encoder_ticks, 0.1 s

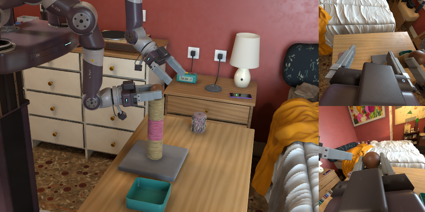R joints -29 61 50 72 0 -100 1, 515 61 284, 87 48 11, 48 -88 -2, 47. L joints 10 26 50 100 -21 -52 1, 524 211 293, 81 -14 -57, -17 -99 0, 94. Torso joints 920. Base. Camera 962 -1058 776, -33 85 -41, 92 38 4
1721,2741,2617,2867,2048,915,2062,47,2165,2348,2621,3181,1810,1456,2062,94,920,0,0,2048

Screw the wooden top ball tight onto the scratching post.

1723,2738,2618,2869,2046,915,2061,62,2165,2348,2621,3181,1811,1456,2062,94,920,0,0,2048
